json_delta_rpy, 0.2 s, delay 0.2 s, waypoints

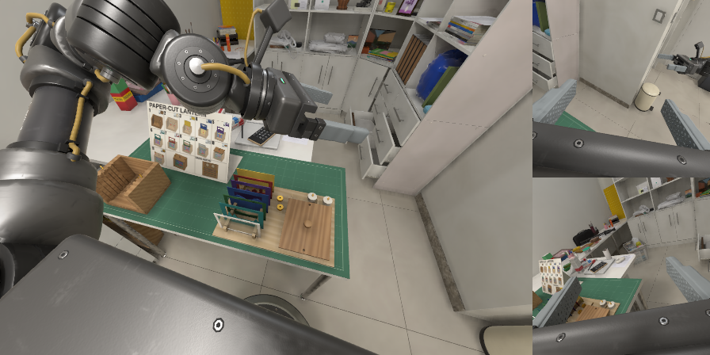R 413 -438 383, 83 56 -7, 54 -83 -15, 110. L 410 -3 495, 44 -85 -29, -89 -46 2, 110. Base. Head 18 49. Camera 124 24 644, 62 20 -76, 31 -95 0

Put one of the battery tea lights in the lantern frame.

{"right": {"position": {"x": 0.8, "y": 1.0, "z": 0.2}}, "left": {"position": {"x": 40.0, "y": -27.0, "z": -38.0}, "rotation": {"roll": 2.3, "pitch": 8.9, "yaw": 5.1}}, "base": {"forward": -0.1, "left": 0.0, "turn_left": 0.0}, "head": {"pan": -0.1, "tilt": 0.0}}
